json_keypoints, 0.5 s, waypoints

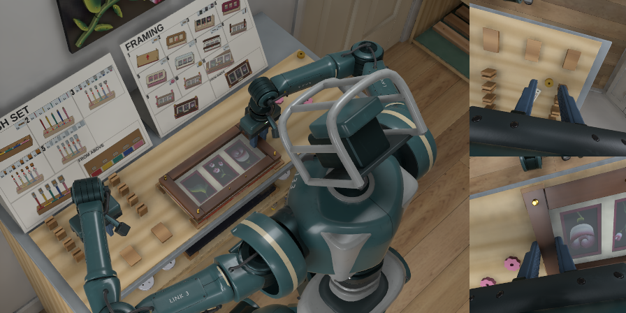R 397 -115 49, 0 0 -100, 0 100 0, 25. L 398 403 130, 0 0 -100, 0 100 0, 35. Base. Camera -326 693 1588, 39 -39 -83, -67 -74 3
{"right": {"points": [397.4, -115.5, 169.3, 396.9, -137.5, 49.2, 396.7, -92.5, 49.4]}, "left": {"points": [397.7, 403.7, 250.5, 398.2, 430.7, 130.4, 398.2, 375.7, 130.6]}, "base": [0.0, 0.0, 0.000]}

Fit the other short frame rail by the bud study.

{"right": {"points": [397.5, -115.5, 169.3, 396.9, -145.0, 49.2, 396.7, -85.0, 49.4]}, "left": {"points": [397.7, 403.1, 250.3, 398.2, 430.2, 130.2, 398.2, 375.1, 130.4]}, "base": [0.0, 0.1, 0.000]}
